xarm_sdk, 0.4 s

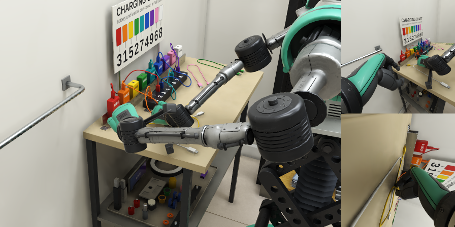R 485 6 15, 0 -82 -57, 100 -1 0, 0, tips 5 34 125, 16 53 126, 6 44 67, -10 42 60, -22 40 54. L 454 297 163, 6 -62 -78, -79 45 -42, 15, tips 15 -26 124, 15 -68 125, 6 -43 74, -10 -40 66, -21 -39 59. Base. Camera 15 1126 744, 33 -80 -50, -91 -40 4
right.set_servo_cartesian([485.4, 5.6, 15.5, 179.9, 55.1, 89.5])
right.set_gripper_position(0)
right.move_thumb(4.8, 34.0, 125.1)
right.move_index(16.3, 53.5, 126.2)
right.move_middle(6.3, 44.2, 67.5)
right.move_ring(-9.8, 41.7, 59.6)
right.move_little(-21.5, 40.4, 54.4)
left.set_servo_cartesian([454.5, 296.7, 163.0, -151.5, -27.6, -134.1])
left.set_gripper_position(131)
left.move_thumb(15.2, -25.9, 123.9)
left.move_index(15.3, -68.0, 125.3)
left.move_middle(6.4, -43.4, 74.4)
left.move_ring(-9.7, -40.3, 66.0)
left.move_little(-21.3, -39.0, 59.3)
base.move(0.0, 0.0, 0.0)

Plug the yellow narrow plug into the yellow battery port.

right.set_servo_cartesian([484.7, 5.4, 11.9, 179.9, 54.9, 89.7])
right.move_thumb(15.5, 51.0, 122.1)
right.move_index(18.2, 41.0, 121.8)
right.move_middle(6.3, 44.2, 66.1)
right.move_ring(-9.8, 41.7, 58.8)
right.move_little(-21.0, 40.4, 54.1)
left.set_servo_cartesian([454.6, 296.6, 163.1, -151.5, -27.6, -134.1])
left.set_gripper_position(132)
left.move_thumb(15.3, -25.7, 124.0)
left.move_index(14.6, -68.1, 125.6)
left.move_middle(6.3, -43.3, 73.8)
left.move_ring(-9.7, -40.3, 65.8)
left.move_little(-20.6, -38.9, 58.6)
base.move(0.0, 0.2, 0.0)
